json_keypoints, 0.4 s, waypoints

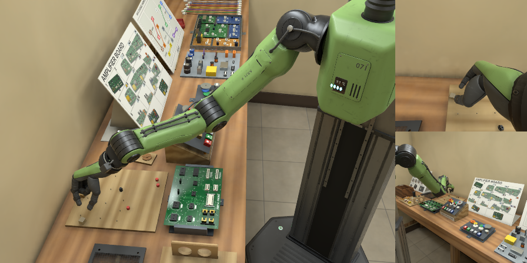R 633 -457 69, 42 13 -90, 28 -96 0, 10, tips 15 28 124, 15 64 125, 6 43 74, -10 40 66. Base. Camera 927 244 894, -57 -52 -64, -66 75 -2
{"arm": {"points": [583.4, -472.0, 176.9, 628.9, -442.2, 68.8, 637.6, -471.5, 68.7], "thumb": [14.8, 28.4, 124.1], "index": [15.2, 64.4, 125.1], "middle": [5.8, 43.2, 74.1], "ring": [-9.7, 40.2, 65.8]}, "base": [0.0, 0.0, 0.000]}

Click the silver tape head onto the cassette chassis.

{"arm": {"points": [584.2, -477.0, 148.3, 629.0, -446.1, 40.3, 638.3, -475.1, 40.1], "thumb": [15.2, 29.0, 123.9], "index": [14.9, 64.4, 125.1], "middle": [6.2, 42.9, 73.7], "ring": [-9.8, 40.2, 65.9]}}
